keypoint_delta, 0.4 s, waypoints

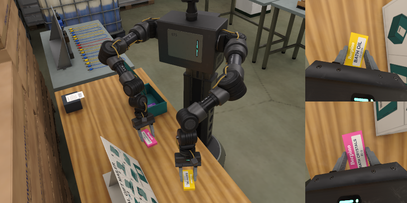R -98 1018 983, 16 94 -31, -89 0 -47, 55. L 89 1016 715, 0 94 -35, -100 0 0, 49. Base. Camera 1117, -4 62 78, 100 7 0

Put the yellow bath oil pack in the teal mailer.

R500478500495500497504500502 L500479499505499501496499501 B500500500
